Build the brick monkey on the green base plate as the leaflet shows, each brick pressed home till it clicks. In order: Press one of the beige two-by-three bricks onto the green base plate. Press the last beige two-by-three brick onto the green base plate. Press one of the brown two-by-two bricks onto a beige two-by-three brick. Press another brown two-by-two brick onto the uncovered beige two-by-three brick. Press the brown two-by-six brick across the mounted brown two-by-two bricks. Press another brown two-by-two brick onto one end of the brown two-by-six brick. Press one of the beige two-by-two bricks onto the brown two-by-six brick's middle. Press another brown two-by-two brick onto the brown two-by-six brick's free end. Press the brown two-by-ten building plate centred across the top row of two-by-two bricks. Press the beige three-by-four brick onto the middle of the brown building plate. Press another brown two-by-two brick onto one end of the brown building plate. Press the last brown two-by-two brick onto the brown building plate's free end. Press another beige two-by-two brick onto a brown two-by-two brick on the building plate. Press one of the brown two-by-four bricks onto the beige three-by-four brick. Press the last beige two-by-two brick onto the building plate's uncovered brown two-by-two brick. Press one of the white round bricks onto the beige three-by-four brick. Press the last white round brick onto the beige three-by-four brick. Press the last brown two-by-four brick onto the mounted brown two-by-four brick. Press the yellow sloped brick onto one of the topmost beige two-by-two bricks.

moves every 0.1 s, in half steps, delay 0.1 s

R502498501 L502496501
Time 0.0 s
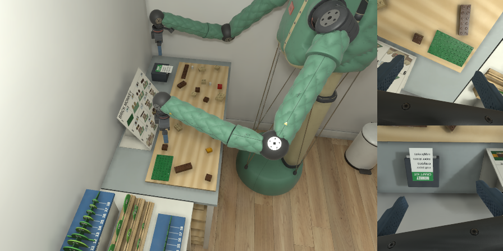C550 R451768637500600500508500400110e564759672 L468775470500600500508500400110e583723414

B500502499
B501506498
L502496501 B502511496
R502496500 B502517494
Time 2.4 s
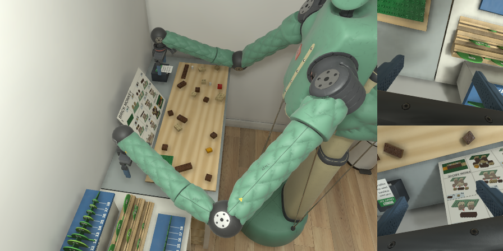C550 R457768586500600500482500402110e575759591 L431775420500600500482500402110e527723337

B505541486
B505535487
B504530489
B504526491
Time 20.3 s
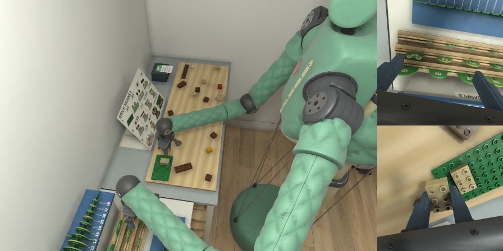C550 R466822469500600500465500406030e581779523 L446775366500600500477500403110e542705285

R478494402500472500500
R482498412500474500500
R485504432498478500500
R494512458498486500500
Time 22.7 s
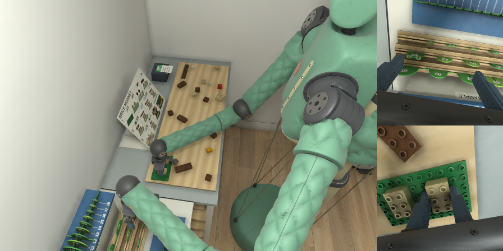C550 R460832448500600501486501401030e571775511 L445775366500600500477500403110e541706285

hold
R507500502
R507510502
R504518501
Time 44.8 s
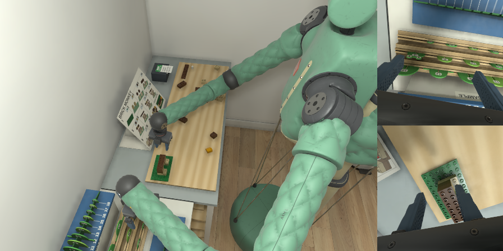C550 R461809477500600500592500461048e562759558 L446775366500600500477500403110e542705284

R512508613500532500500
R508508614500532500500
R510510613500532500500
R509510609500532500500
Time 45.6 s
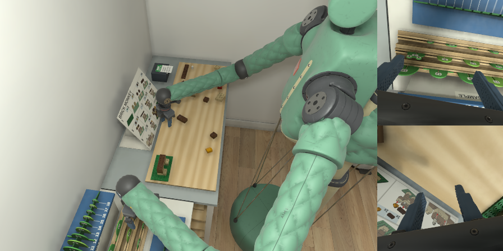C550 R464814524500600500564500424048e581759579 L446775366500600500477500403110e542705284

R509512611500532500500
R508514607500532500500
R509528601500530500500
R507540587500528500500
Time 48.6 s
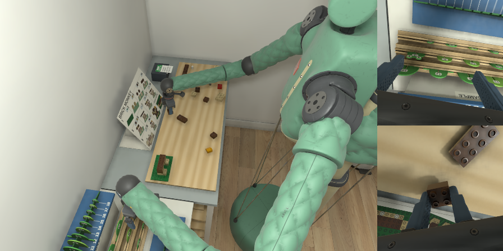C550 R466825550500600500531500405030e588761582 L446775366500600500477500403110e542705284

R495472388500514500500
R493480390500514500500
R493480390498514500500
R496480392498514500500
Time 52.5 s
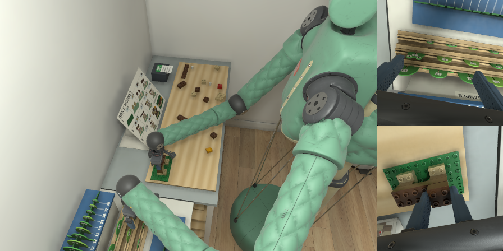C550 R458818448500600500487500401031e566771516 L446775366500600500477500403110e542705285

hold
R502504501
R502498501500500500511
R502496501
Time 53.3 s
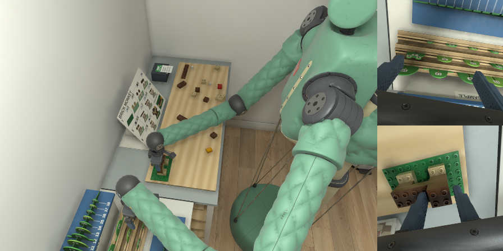C550 R458818448500600500487500401041e566772516 L446775366500600500477500403110e542705284

R504440507500500500506
R508418525500498500500
R516414548
R528438578500498500500e504498557
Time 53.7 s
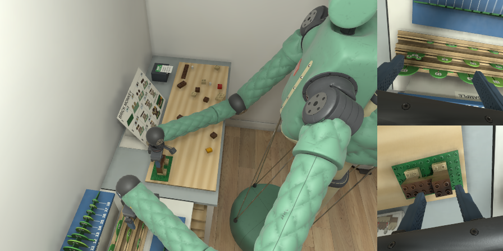C550 R459805451500600500487500401047e566771521 L446775366500600500477500403110e542705285

R537466598
R540490612500498498500
R540498612500498498500
R540504612
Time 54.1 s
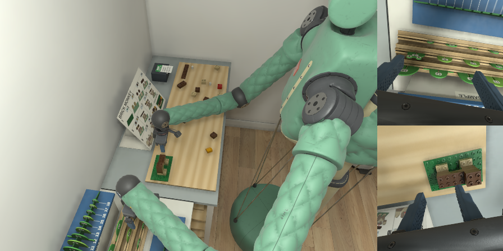C550 R466799471500600499489499401047e574773537 L446775366500600500477500403110e542705284

R540506612502498500500
R540508610
R539506608500498500500
R540508612500498500500
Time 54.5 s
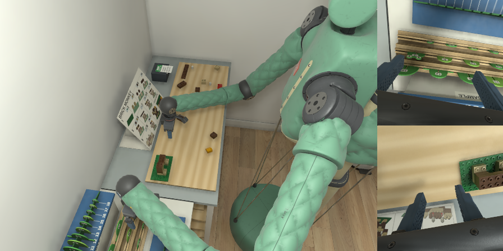C550 R474801494500600500490500401047e586774553 L446775366500600500477500403110e542705284

R540508610500498500500e543488574
R540508612500498500500
R540506612500498500500
R538506610500498500500
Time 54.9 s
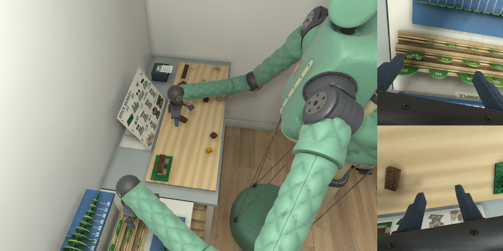C550 R482803517500600500492500400047e598772569 L446775366500600500477500403110e542705284

R540508610
R540508610500498500500
R540508610500498500500
R538508612500498500500
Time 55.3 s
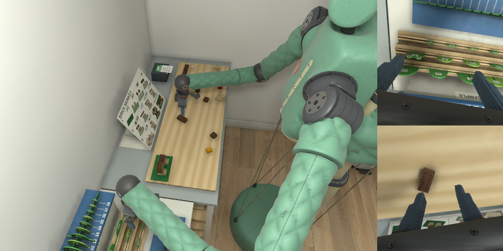C550 R490805539500600500493500400047e610767583 L446775366500600500477500403110e542705284

R540508612500498500500
R540506612500498500500
R540508610500498500500
R540508612502498500500
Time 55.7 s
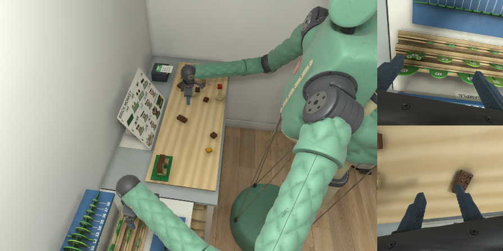C550 R498806563500600500495500400047e623760596 L446775366500600500477500403110e542705284

R539508608
R540506610500498500500
R539506608500496500500
R539506614
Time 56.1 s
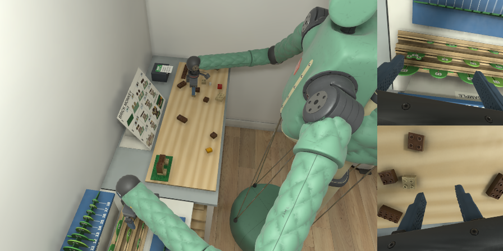C550 R506809585500600500496500400047e633752606 L446775366500600500477500403110e542705284

R539508608500498500500
R540508610
R540510612500498500500
R539512608
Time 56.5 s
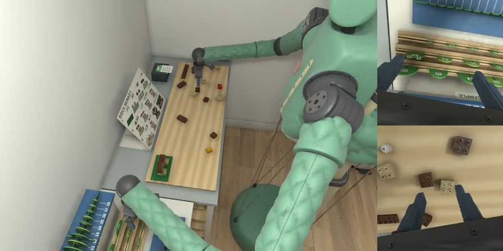C550 R514811608500600500498500400047e641743613 L446775366500600500477500403110e542705284

R539518606500498500500
R532540587
R526562570502498500500
R515566535
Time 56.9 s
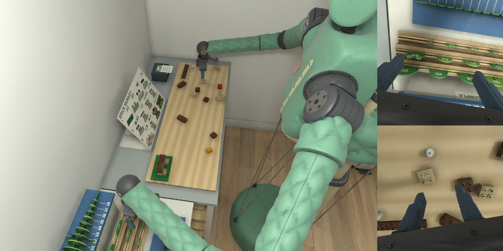C550 R521817628500600499499499400047e645739616 L446775366500600500477500403110e542705284

R506552515500498502500
R502528501
hold
R504498499502500500500
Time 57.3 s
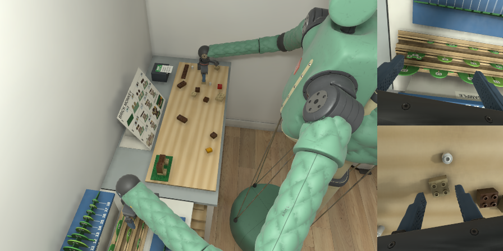C550 R522827632500600499500499400047e645742614 L446775366500600500477500403110e542705285

hold
R502500500
R502512500
R502526500
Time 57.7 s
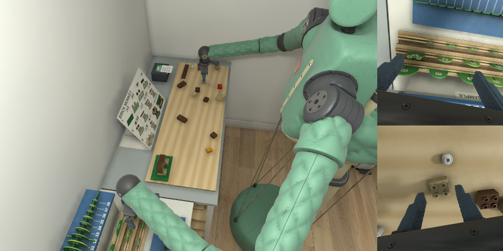C550 R523827632500600500500500400047e645742614 L446775366500600500477500403110e542705285

R502532501
R502528501
R502514501
R502502500
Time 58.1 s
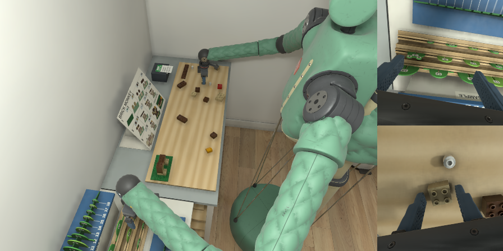C550 R523834632500600500500500400047e643744612 L446775366500600500477500403110e542705285

hold
R502498500500500500460
R502498500500500500460
R502498500500500500460
R502496500
hold
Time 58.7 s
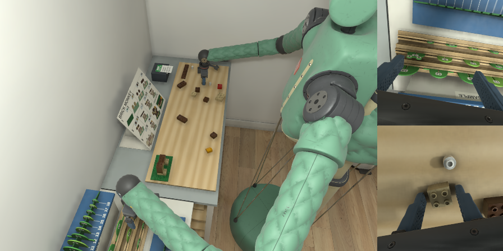C550 R523834632500600500500500400047e643744612 L446775366500600500477500403110e542705284

R502496500500500500462
hold
hold
R501484496
R498456490
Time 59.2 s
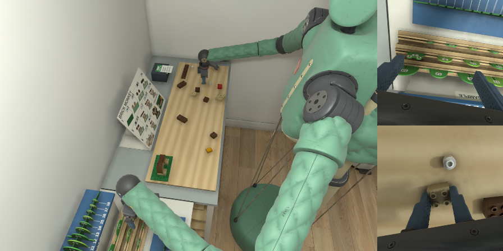C550 R523834632500600500500500400030e643744612 L446775366500600500477500403110e542705284

R489442466500492500500
R479446431500482500500
R470462402500476500500
R463474392500476500500
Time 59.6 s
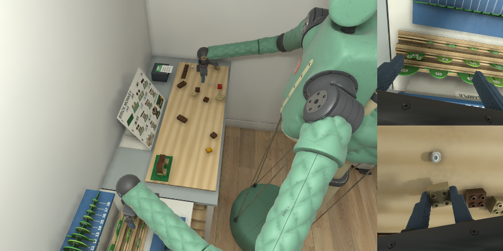C550 R519824622500600501508501400030e642743614 L446775366500600500477500403110e542705284

R462482390498476500500
R465484391498474500500
R462484390498474500500
R464486389500474500500
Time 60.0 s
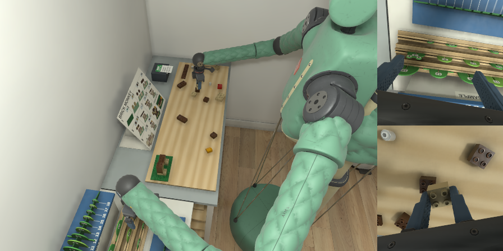C550 R511820600500600500526500404030e635747610 L446775366500600500477500403110e542705285

R462484390500474500500
R465484393500474500500
R463484392498474500500
R463486392498476500500
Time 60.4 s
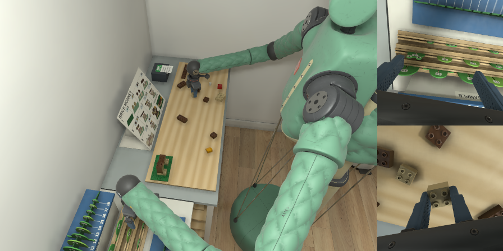C550 R503817577500600501544500410030e625753604 L446775366500600500477500403110e542705284

R462484390498476500500e435534452
R464484389500474500500
R464484389500474500500
R463484394500474500500
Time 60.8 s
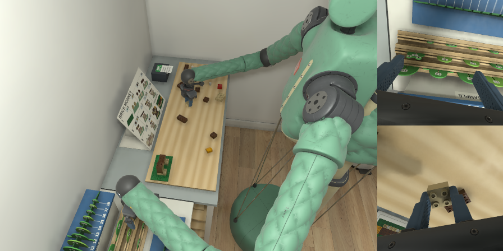C550 R495815553500600500560500420030e612758595 L446775366500600500477500403110e542705284

R463484392498474500500
R465486393498476500500
R466486395500476500500
R462484390500474502500
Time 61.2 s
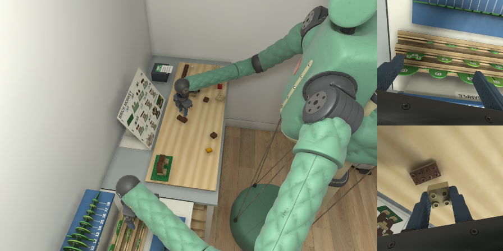C550 R486812531500600500573500432030e598762585 L446775366500600500477500403110e542705284

R463484392500474502500
R464484389498474500500
R465484391498474500500
R466484395500476500500
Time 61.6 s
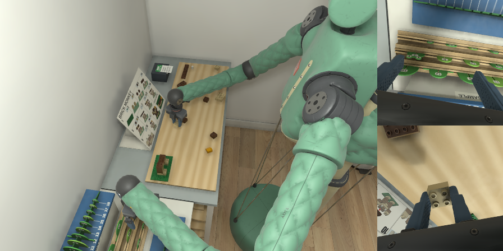C550 R478809508500600500585500447030e583764574 L446775366500600500477500403110e542705284

R465484391500474500500
R465486393500474500500
R462486390498474500500
R463490392498476500500
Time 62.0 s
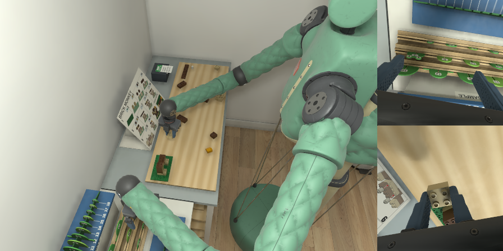C550 R470807485501600500593500464030e568763560 L446775366500600500477500403110e542705284

R465494391499476502500
R466498397500476502500
R472504412500478500500
R481512441500484500500
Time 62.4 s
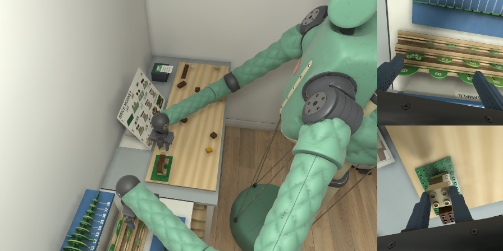C550 R462807463500600501598500481030e556760545 L446775366500600500477500403110e542705284

R492518467498490500500
R497514488
R502508501
R503504503
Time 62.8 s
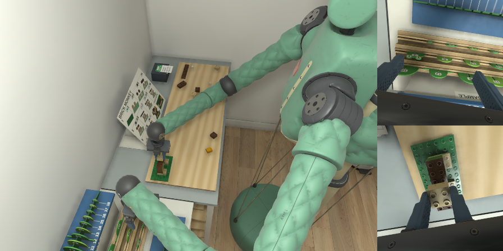C550 R459810456500600500599500487030e554760541 L446775366500600500477500403110e542705284

hold
hold
hold
R502496501
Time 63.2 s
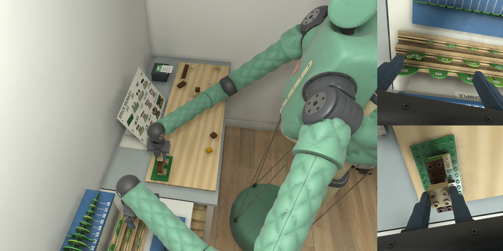C550 R459811456500600500599500487030e554760541 L446775366500600500477500403110e542705284

R502498501
R503512503
R502528501
R502526500
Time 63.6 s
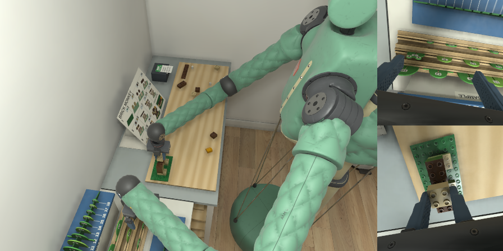C550 R459813456500600500599500487030e555761540 L446775366500600500477500403110e542705284

R501516498
R502508500
R502506501
R502512501
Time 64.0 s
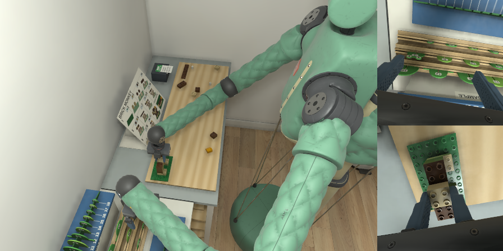C550 R459817456500600500599500487030e555761540 L446775366500600500477500403110e542705284

R502516501
R502516501
hold
R502512501500500500500
